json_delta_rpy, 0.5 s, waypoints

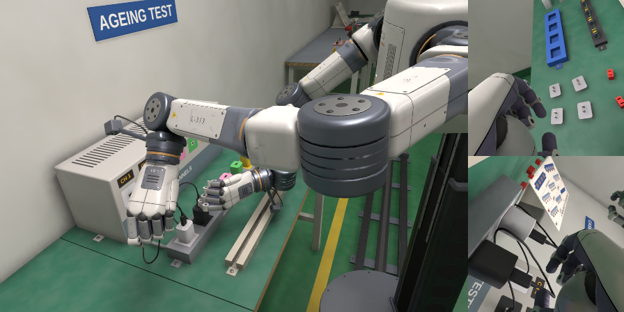R 583 153 125, 97 -22 -10, 23 97 3, 11, tips 18 28 107, 18 66 108, 6 43 74, -10 41 64, -21 39 59. L 613 402 213, 13 0 -99, 0 -100 0, 10, tips 17 -29 106, 18 -65 107, 6 -43 75, -10 -41 66, -21 -39 60. Base. Camera 373 803 608, 15 -86 -49, -99 -14 -7

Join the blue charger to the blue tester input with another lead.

{"right": {"position": {"x": -89.5, "y": 25.3, "z": -5.3}, "rotation": {"roll": 5.6, "pitch": 33.5, "yaw": 5.7}, "grip": 0.11, "thumb": {"thumb_x": 0.0, "thumb_y": 1.0, "thumb_z": 0.0}, "index": {"index_x": 0.0, "index_y": -0.6, "index_z": 0.1}, "middle": {"middle_x": 0.0, "middle_y": 0.5, "middle_z": -0.2}, "ring": {"ring_x": 0.0, "ring_y": -1.1, "ring_z": 1.9}, "little": {"little_x": 0.2, "little_y": -0.1, "little_z": -0.2}}, "left": {"position": {"x": -0.6, "y": -0.1, "z": 0.1}, "thumb": {"thumb_x": -0.1, "thumb_y": -0.2, "thumb_z": 0.0}, "index": {"index_x": 0.1, "index_y": -0.4, "index_z": -0.1}, "middle": {"middle_x": -0.1, "middle_y": -0.7, "middle_z": -0.6}, "ring": {"ring_x": 0.0, "ring_y": 0.0, "ring_z": 0.2}, "little": {"little_x": -0.2, "little_y": -0.3, "little_z": -0.8}}}
